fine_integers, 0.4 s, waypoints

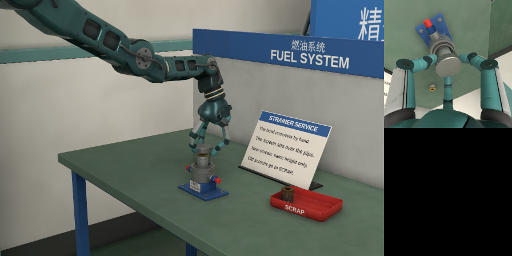R 635 57 141, -16 24 -96, -53 80 29, 50, tips 0 -33 152, 29 17 152, -28 16 152. Base. Camera -299 -1026 567, 61 75 -25, 77 -63 0
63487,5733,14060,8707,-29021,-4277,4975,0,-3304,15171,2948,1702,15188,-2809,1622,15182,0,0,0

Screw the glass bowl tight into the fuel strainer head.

63384,5782,14164,-5522,-31075,-4585,3480,0,-556,13999,-465,-248,13312,532,-244,13307,15,0,4
